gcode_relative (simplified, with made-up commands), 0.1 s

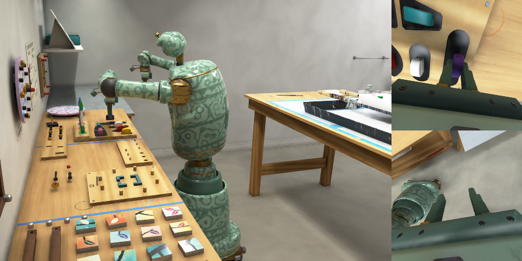R 387 -482 129, 1 -1 -100, 18 -98 1, 50. L 505 -45 56, 1 0 -100, 35 -94 0, 18. Base. Camera -28 1868 557, 3 -96 -28, -100 -4 3

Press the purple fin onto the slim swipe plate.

T2 G91 G1 X-1.0 Y0.1 Z-0.9 A0.0 B0.0 C0.0 S0.0
